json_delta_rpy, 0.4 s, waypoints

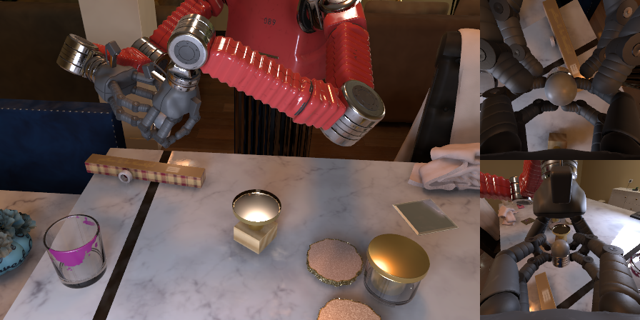R 542 179 220, -24 93 -27, 97 25 0, 41, tips 18 -29 147, 18 28 147, -18 28 147, -18 -28 147. L 535 209 163, 9 -35 -93, -97 -25 0, 33, tips 18 24 131, 18 -24 131, -18 -9 126, -18 10 126. Camera 895 859 610, -54 -62 -57, -76 65 1

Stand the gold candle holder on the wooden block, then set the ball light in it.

{"right": {"position": {"x": -5.3, "y": 19.1, "z": -5.0}, "rotation": {"roll": 0.0, "pitch": -0.1, "yaw": -0.1}, "thumb": {"thumb_x": 0.0, "thumb_y": 0.3, "thumb_z": -0.5}, "index": {"index_x": 0.0, "index_y": 0.2, "index_z": 0.0}, "middle": {"middle_x": 0.0, "middle_y": 0.3, "middle_z": 0.0}, "ring": {"ring_x": 0.0, "ring_y": -0.2, "ring_z": 0.0}}, "left": {"position": {"x": 0.1, "y": 0.0, "z": 0.0}, "rotation": {"roll": 0.0, "pitch": 0.1, "yaw": -0.1}, "grip": 0.14, "thumb": {"thumb_x": 0.0, "thumb_y": -9.5, "thumb_z": -4.2}, "index": {"index_x": 0.0, "index_y": 14.7, "index_z": -5.7}, "middle": {"middle_x": 0.0, "middle_y": 0.4, "middle_z": -0.6}, "ring": {"ring_x": 0.0, "ring_y": -0.5, "ring_z": -0.3}}}
